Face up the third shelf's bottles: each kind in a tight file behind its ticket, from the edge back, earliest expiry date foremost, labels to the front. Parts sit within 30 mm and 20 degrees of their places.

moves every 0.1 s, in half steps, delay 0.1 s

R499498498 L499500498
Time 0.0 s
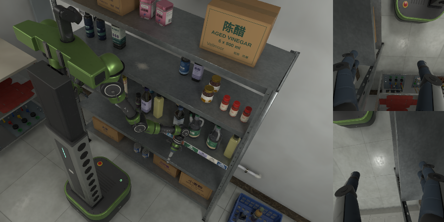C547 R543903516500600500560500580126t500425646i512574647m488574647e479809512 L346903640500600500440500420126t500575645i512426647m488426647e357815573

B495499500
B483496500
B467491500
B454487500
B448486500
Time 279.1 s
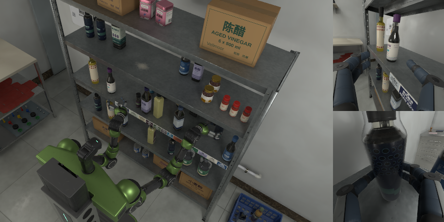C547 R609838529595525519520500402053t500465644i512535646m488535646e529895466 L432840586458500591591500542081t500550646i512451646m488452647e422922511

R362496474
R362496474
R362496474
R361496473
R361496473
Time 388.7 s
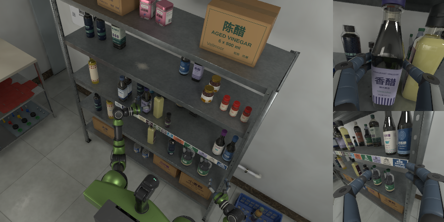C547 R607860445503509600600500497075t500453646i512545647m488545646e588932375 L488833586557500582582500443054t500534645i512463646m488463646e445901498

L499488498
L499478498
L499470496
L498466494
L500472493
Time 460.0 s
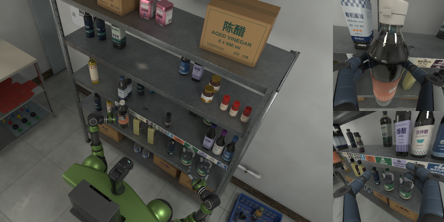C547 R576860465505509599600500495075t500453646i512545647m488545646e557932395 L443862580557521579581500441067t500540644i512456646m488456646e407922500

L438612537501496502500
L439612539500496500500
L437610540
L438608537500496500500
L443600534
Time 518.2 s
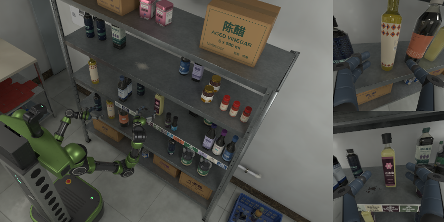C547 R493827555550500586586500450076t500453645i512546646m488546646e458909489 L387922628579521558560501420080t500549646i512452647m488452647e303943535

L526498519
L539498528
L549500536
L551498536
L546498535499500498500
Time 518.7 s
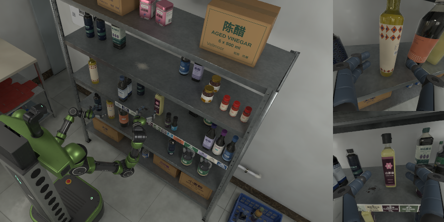C547 R493827555551500586586500449076t500453645i512546646m488546646e458909489 L394922633579521558560501420080t500549646i512452647m488452647e306942540

L541498531
L537498529
L535498525
L533498522
L529498520
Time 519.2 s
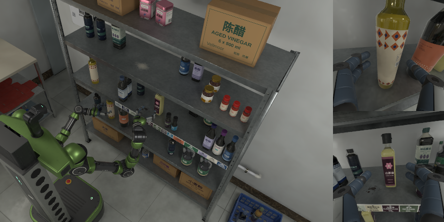C547 R493827555551500586586500449076t500453645i512546646m488546646e458909489 L403922640579521558559500420080t500549646i512452647m488452647e311939548

L522498517
L515498512
hold
L501498502
hold
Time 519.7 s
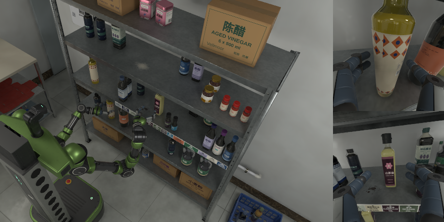C547 R493827555550500586586500450076t500453645i512546646m488546646e458909489 L407922643579521558559500420080t500549646i512452647m488452647e314937552

Lt500496500i500504500m500504500
Lt500495500i500505500m500505500
Li500505500m500505500
Lt500495500i500505500m500505500
Lt500495500i500505500m500505500
Lt500495500i500505500m500505500
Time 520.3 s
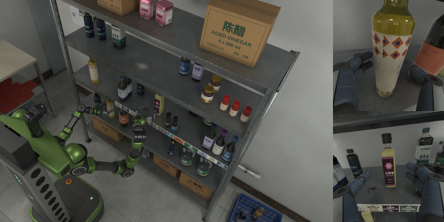C547 R493827555550500586586500450076t500453645i512546646m488546646e458909489 L407922643579521558559500420068t500543646i512458646m488458647e314937552

Lt500495500i500505500m500505500
Lt500495500i500505500m500505500
Lt500495500i500505500m500505500
Lt500495500i500505500m500505500
Lt500499500i500501500m500501500
Lt500484496i500512498m500512498
Lt500469490i500523494m500524494
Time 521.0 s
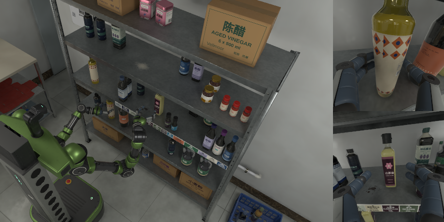C547 R493827555550500586586500450076t500453645i512546646m488546646e458909489 L407922643579521558560500420056t500537646i512464647m488464647e314937552

Lt500459483i500532490m500532490
Lt500461484m500532490
L497496499t500461484i500533490m500534490
L497492499
L497488499
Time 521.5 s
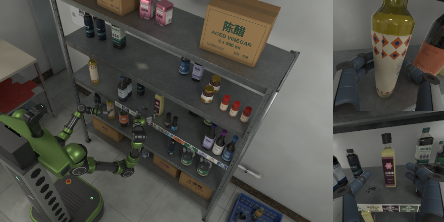C547 R493827555551500586586500449076t500453645i512546646m488546646e458909489 L407922643579521558559500420052t500534644i512465646m488465646e314937552

L497486499
hold
hold
L499490498
hold
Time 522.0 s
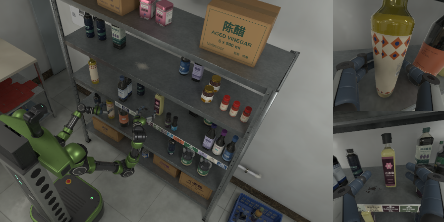C547 R493827555550500586586500450076t500453645i512546646m488546646e458909489 L407921643579521558560500420052t500534644i512465646m488465646e314937552

hold
R483496499500498500500t500497500i500503500m500503500 L490494492
R465494501500494500500 L479494485
R433490507500486500500 L461494472
R408486511501480497500 L445492461
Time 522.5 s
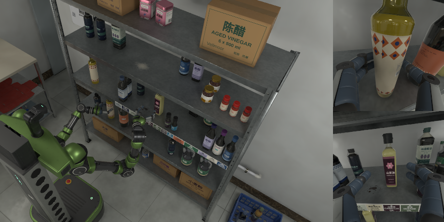C547 R491827556550500587587500450080t500451645i512548646m488547646e458909489 L406921642579521558559500420052t500534644i512465646m488465646e313937551

R385484513502476499500 L430492449
R374484514502472499500 L419492440
R369484514500472500500 L412486432500502500500
R369484517499470498500 L415476429500506500500
R369484517499470498500 L436448432500514500500
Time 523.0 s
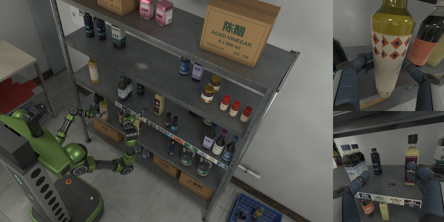C547 R466824559532500595595500468082t500450645i512548646m488548646e454909496 L390919630579521558559500419052t500534644i512465646m488465646e304942538

R369484517500470500500 L462420439500520500500
R370484516500470500500 L487392449502528499500
R370484516500472500500 L502376454502530499500
R370486516500472500500 L510368456502534499500
R370486516500472500500 L513364454500534500500
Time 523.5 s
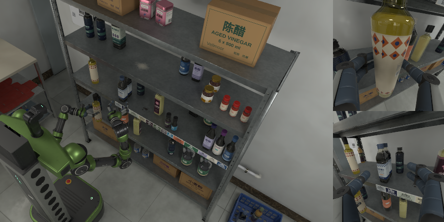C547 R438821563512500599599499488082t500450645i512548646m488548646e449906508 L384901618587521544545500411052t500534644i512465646m488465646e305940545

R369484514500470500500 L513364456500534500500
R370484516500470500500 L512364455500534500500
R375484515500472500500 L513364456502534499500
R384486514500474500500 L514364455502534499500
R407488509500478500500 L514366455501534497500
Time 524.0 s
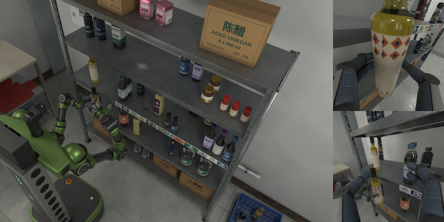C547 R413819567493500600600500507082t500450645i512548646m488548646e441903520 L387876609595521523524500403052t500534644i512465646m488465646e312932563

R434492504500484500500 L514366455499534498500
R465494501 L513366454500534500500
L514366455502534499500
L514370455502532499500
L512380459501530497500
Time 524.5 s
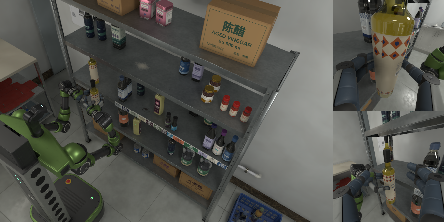C547 R399817569483500598598500517082t500450645i512548646m488548646e433901527 L390848599598521499499500400052t500534644i512465646m488465646e322914584

L510404468499524498500
L507432477499516498500
L503460486500508500500
hold
hold
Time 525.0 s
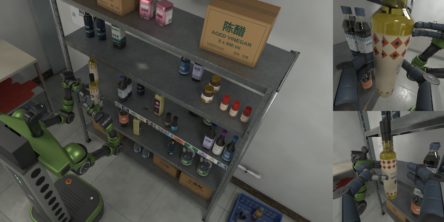C547 R399817569483500598598500517082t500450645i512548646m488548646e433901527 L393830593596521483482500402052t500534644i512465646m488465646e330898593

hold
hold
hold
L500496496
hold
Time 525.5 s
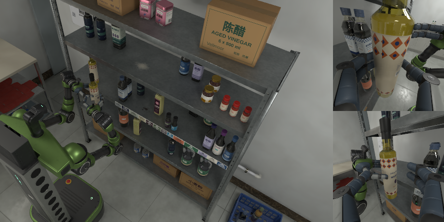C547 R399817569483500598598500517082t500450645i512548646m488548646e433901527 L393829593596521483482500402052t500534644i512465646m488465646e330898593

hold
R496498505
R495498518
R490498537
R487496551
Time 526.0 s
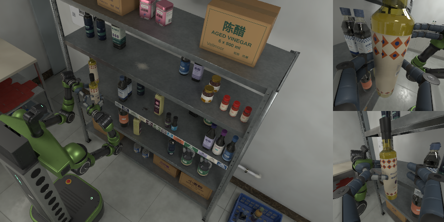C547 R399817570483500598598500517082t500450645i512548646m488548646e432901528 L393829593596521483482500402052t500534644i512465646m488465646e330899593

R487496558
R489496557
R490498551
R491498546
R491498541
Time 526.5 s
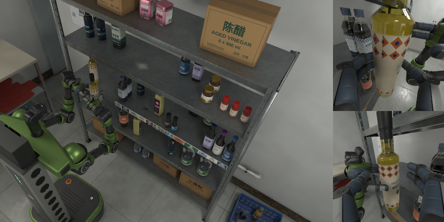C547 R396817582482500598598500518082t500450645i512548646m488548646e424902532 L393829593596521483482500402052t500534644i512465646m488465646e330899593

R491498539
R493498530503500501500
R494500520
hold
R498498501500500500500
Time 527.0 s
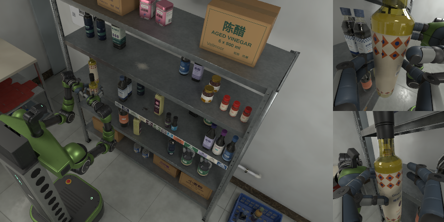C547 R395817590482499598598500518082t500450645i512548646m488548646e420902533 L393829593596521483482500402052t500534644i512465646m488465646e330899593

hold
R501498497t500505500i500495500m500495500
Rt500506500m500494500
Ri500494500
Rt500506500i500495500m500494500
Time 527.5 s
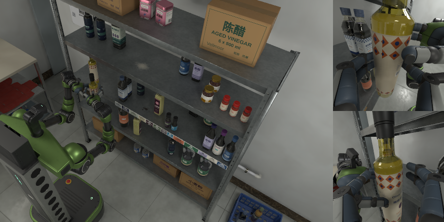C547 R395817591482500598598500518075t500453645i512546646m488545646e420902533 L393829593596521483482500402052t500534644i512465646m488465646e330899593

Rt500506500i500495500m500495500
Rt500506500i500495500m500495500
Rt500505500i500495500m500495500
Rt500505500i500495500m500495500
Rt500505500i500495500m500495500
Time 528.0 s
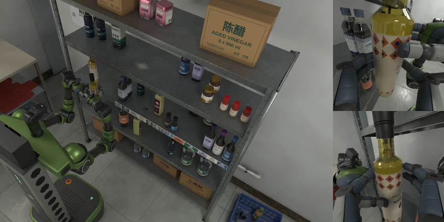C547 R395817591482500598598500518060t500461645i512539646m488538646e420902533 L393829593596521483482500402052t500534644i512465646m488465646e330899593

Rt500505500i500495500m500495500
Rt500506500
Rt500522495i500484497m500483497
Rt500536487i500472493m500472493 Lt500462485i500534489m500534489
Rt500539483i500468490m500468490
Rt500540483i500466490m500466490
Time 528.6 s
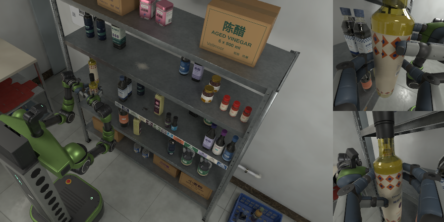C547 R395817591482500598598500518052t500466645i512535646m488535646e420902533 L393829593596521483482500402052t500534644i512465646m488465646e330899593

Rt500539484
Rt500538484
hold
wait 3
R500498496
hold
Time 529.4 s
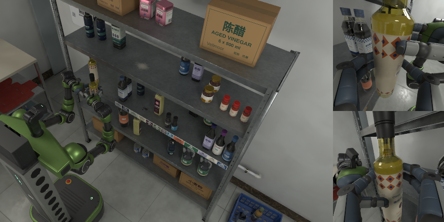C547 R395817591482500598598500518052t500467644i512535646m488535646e420902533 L393829593596521483483500402052t500534644i512465646m488465646e330899593

hold
L498498497t500480495i500518496m500518496
Lt500499500i500500501m500500501
Lt500501500i500499500m500499500
Lt500502500i500497500m500497500
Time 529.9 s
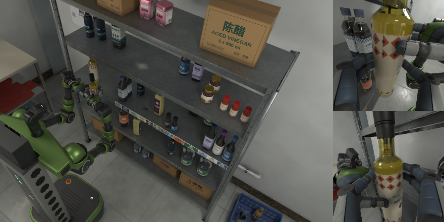C547 R395817591482500598598500518052t500467644i512535646m488535646e420902533 L393830593596521483483500402053t500535645i512465646m488464646e330899593

R500496496 Lt500503500i500497500m500497500
Lt500508500i500493500m500493500
Lt500510500i500493500m500493500
Lt500508501
Lt500504501
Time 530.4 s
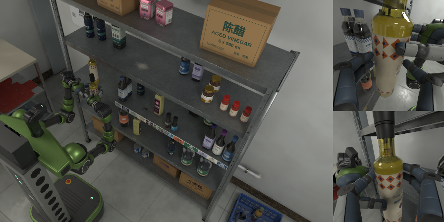C547 R395817590482500598598500518052t500467644i512535646m488535646e420903533 L393829593596521483482500402068t500542645i512458647m488457647e330899593

Lm500499500
L496498498
L486498500
L468498501
L448500507
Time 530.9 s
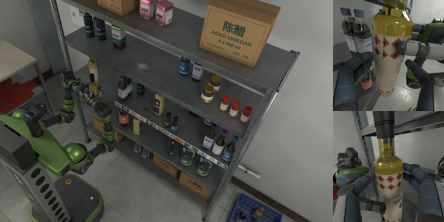C547 R395817590482500598598500518052t500467644i512535646m488535646e420902533 L392829593596521483482500402074t500546646i512455647m488455647e329899594

L431502511
L424508515501496497500
R502496496500502500500 L424522518500488496500
R507496496500508500500 L427542523498476494500
R516496492500518500500 L431560529500466493500
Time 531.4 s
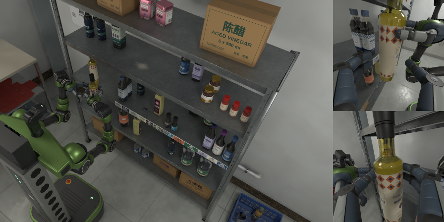C547 R395817590482500598598500518052t500467644i512535646m488535646e420902533 L379831596597520485485500401074t500546646i512455647m488455647e319901596

R525496491500528500500 L434572534500458493500
R535498488502538499500 L435578536502454492500
R539498487502544499500 L438580537501454490500
R541498486502548499500 L440580536502454492500
R544498487501548502500 L441578535502456492500
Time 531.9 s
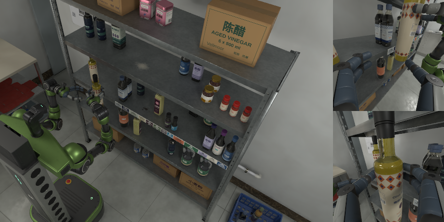C547 R401817589503500600600499497052t500467644i512535646m488535646e417903534 L364846604598514514514500401074t500546646i512455647m488455647e304919584

R544498487501548502500 L450566529503462493500
R545498488500548500500 L462550522503472493500
R545498488500548500500 L477530512502482496500
R545498488500548500500 L489514505
R543498489500550500500
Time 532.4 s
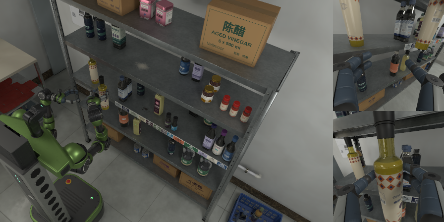C547 R412818587540500591591500460052t500467644i512535646m488535646e406903537 L354859611592508540540500408074t500546646i512455647m488455647e296932566

R543498489502550499500
R543498489500550500500
R543498489500548500500
R543496489500548500500
R544496491502548499500
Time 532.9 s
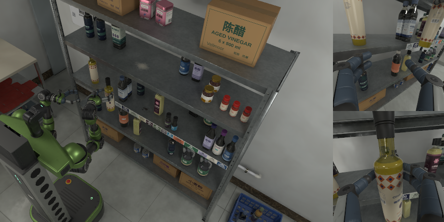C547 R422818585568500574574500432052t500467644i512535646m488535646e397904538 L354860612591508540540500409074t500546646i512455647m488455647e296932566

R544498491502548499500
R544498491502548499500
R544498491499548498500
R547496492499548498500
R545496493500548500500
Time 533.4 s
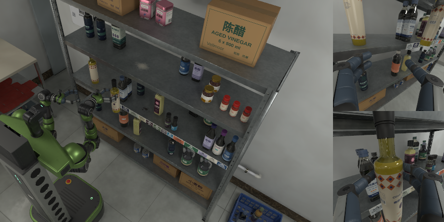C547 R432819583589500546546500411052t500467644i512536646m488535646e390904538 L354860612591508540540500408074t500546646i512455647m488455647e296932566

R545496493502546499500
R538498493502540499500
R529496493502530499500
R517496494500518500500t500538485i500466489m500466489
hold
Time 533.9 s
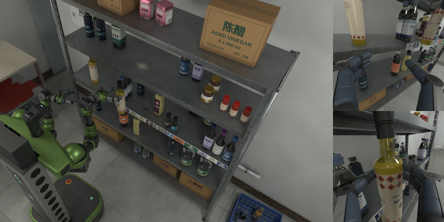C547 R441819582599500514514500401052t500467644i512535646m488535646e389903539 L354860612591508540540500408074t500546646i512455647m488455647e296932566

R502496496
hold
hold
R510496501
R521496503
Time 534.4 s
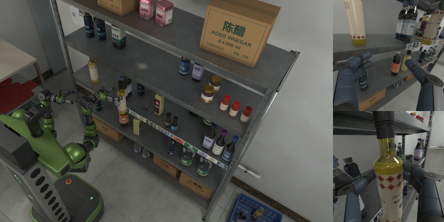C547 R442819582599500512512500401052t500467644i512535646m488535646e389903539 L354860612591508540540500408074t500546646i512455647m488455647e296932566

R542496511
R560496516
R573496522
R579496524502500499500
R580496522
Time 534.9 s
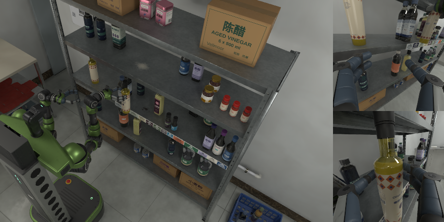C547 R451819585599500512512499401052t500467644i512535646m488535646e396902539 L354860612591508540540500408074t500546646i512455647m488455647e296932566

R580494522
R582494524
R582494524
R582496524
R579496524
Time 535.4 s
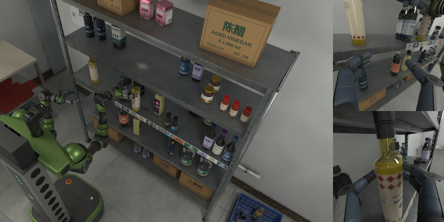C547 R468819591599500512512500401052t500467644i512535646m488535646e408900539 L354860612591508540540500408074t500546646i512455647m488455647e296932566

R578494522
R576494518
R572494513
R566496508
R560496505
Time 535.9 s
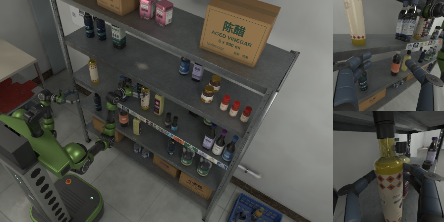C547 R485819596599500512512500401052t500467644i512535646m488535646e419897537 L354860612591508540540500408074t500546646i512455647m488455647e296932566

R552498503502502499500
R537502503
R523504499
R511504498
R502502496
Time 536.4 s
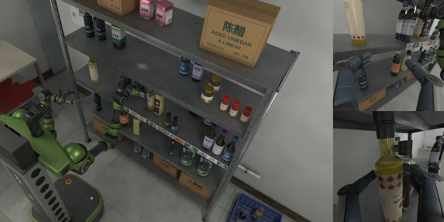C547 R496820598599500511511501401052t500467644i512535646m488535646e425895536 L354860611591508540540500408074t500546646i512455647m488455647e296932566

hold
Rt500529490i500474493m500473493
Rt500510498i500491499m500491499
Rt500499500i500501500m500501500
Rt500498500i500502500m500502500
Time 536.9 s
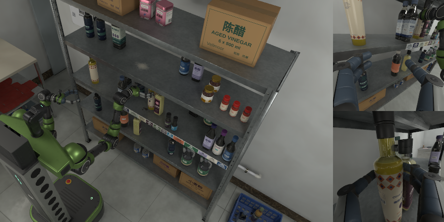C547 R496821597599500511511501401052t500466644i512536646m488535647e425896535 L354860611591508540540500408074t500546646i512455647m488455647e296932566

Rt500498500i500503500m500503500
Rt500497500i500504500m500504500
Rt500489500i500509500m500510500
Rt500488501m500508500
Rt500490501i500505500
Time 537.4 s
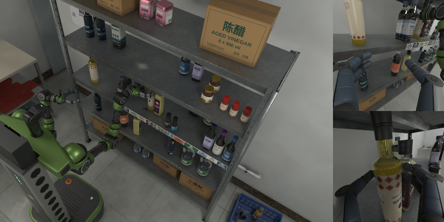C547 R496820597599500511511501401064t500460645i512541647m488541647e425896535 L354860611591508540540500408074t500546646i512455647m488455647e296932566

Rt500497501i500502500
Rt500501500
hold
hold
hold
